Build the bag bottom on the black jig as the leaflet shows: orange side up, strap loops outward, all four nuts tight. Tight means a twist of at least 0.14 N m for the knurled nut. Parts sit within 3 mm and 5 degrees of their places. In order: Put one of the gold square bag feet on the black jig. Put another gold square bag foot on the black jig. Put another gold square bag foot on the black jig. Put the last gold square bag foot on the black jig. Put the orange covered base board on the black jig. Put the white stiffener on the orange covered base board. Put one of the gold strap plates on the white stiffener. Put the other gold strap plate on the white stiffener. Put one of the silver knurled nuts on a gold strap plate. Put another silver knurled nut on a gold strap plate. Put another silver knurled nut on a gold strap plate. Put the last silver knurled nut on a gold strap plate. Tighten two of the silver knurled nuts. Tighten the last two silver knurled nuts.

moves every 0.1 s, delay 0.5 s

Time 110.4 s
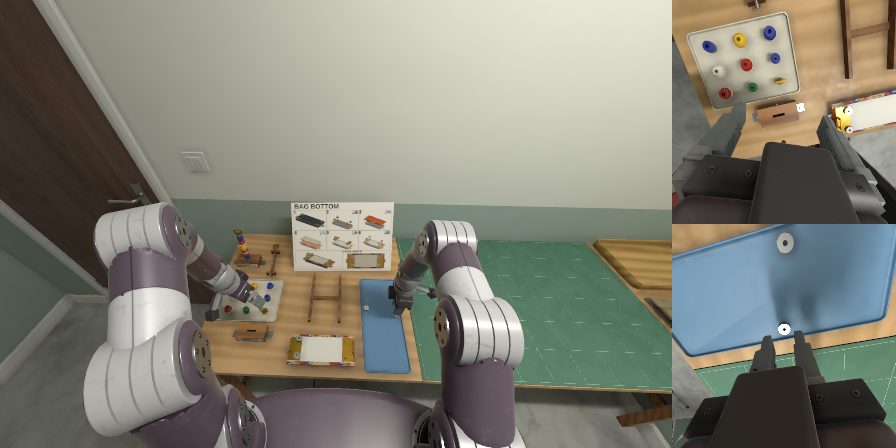C544 R556710357499600500506500600027e555589328 L431677349511597523591500459094e437561304

R500511498501501500500
R500515498
R500516498
R500514499
R500510499
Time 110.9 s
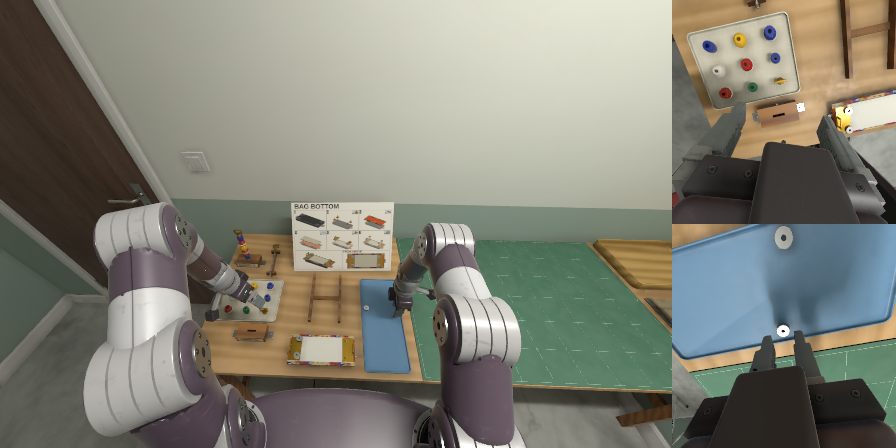C544 R557712358500600500506500600027e555591328 L431677349511597523591500459094e437561304

R500505499
hold
R500499499
hold
hold
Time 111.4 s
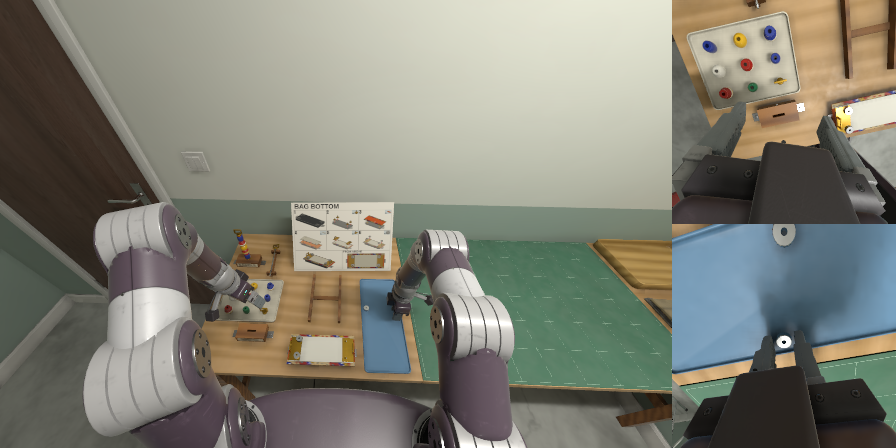C544 R556720357500600500507500600027e555597330 L431677349511597523591500459094e437561304

hold
R501499499500500500473
hold
hold
hold
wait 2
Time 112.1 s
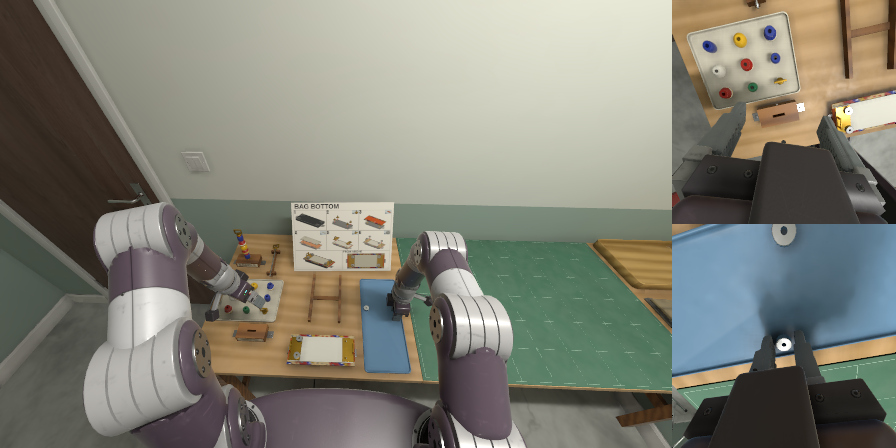C544 R556720357500600500507500600022e555598330 L431677349511597523591500459094e437561304

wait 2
R500495499
R500489499
R498478498
R496467497
R487466492500498500500
R473475485499495500500
R461487479499493500500
R456495477499492500500
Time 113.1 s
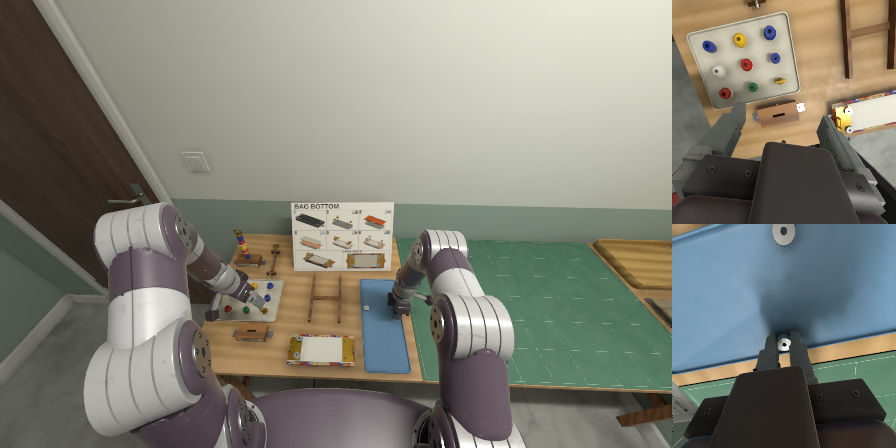C544 R556717357500600500507500600018e555594329 L431677349511597523591500459094e437561304

R455500476500491500500
R455501476500491501500
R455501475500492501500
R455501475499492501500
R457501476499492501500
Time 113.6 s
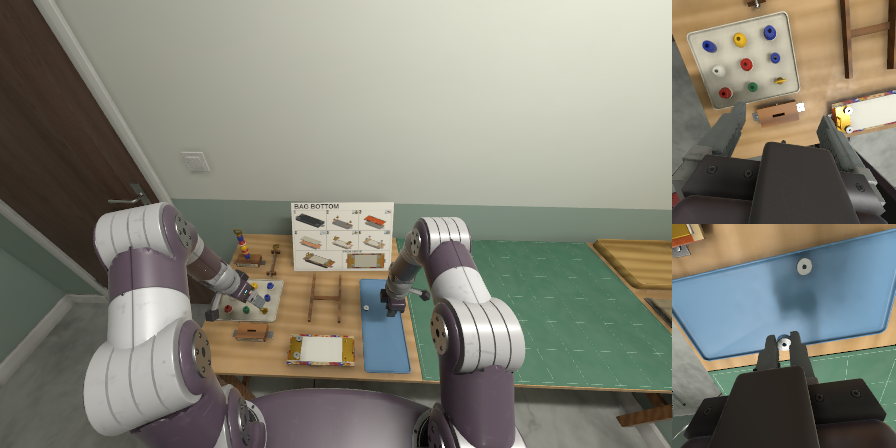C544 R544705351501600500500500600018e544582324 L431677349511597523591500459094e437561305

R460501477500493501500
R467501481500494501500
R476500486500495500500
R486500492
R494500496500499501500
